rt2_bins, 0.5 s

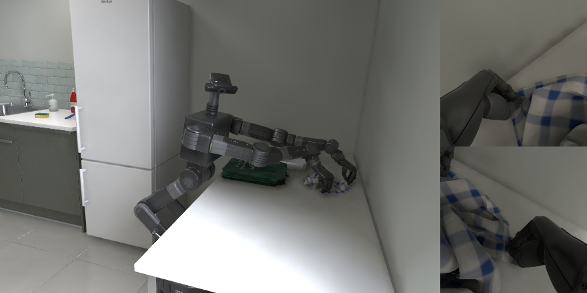R 667 83 815, 2 0 -100, 96 -27 2, 0, tips 13 46 122, 22 48 125, 4 47 124, -13 47 122, -28 49 109. L 779 263 815, 4 0 -100, -100 -7 -4, 0, tips 15 -46 122, 22 -50 125, 5 -46 124, -12 -47 122, -28 -49 109. Base. Camera 722 -1567 1450, -36 90 -26, 92 38 4

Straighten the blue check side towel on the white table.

0 128 127 139 127 126 133 255 128 129 128 128 127 127 128 128 128 128 128 128 128 128 128 127 128 140 128 127 127 255 128 128 128 128 128 128 128 128 128 128 128 128 128 128 128 128 128 128
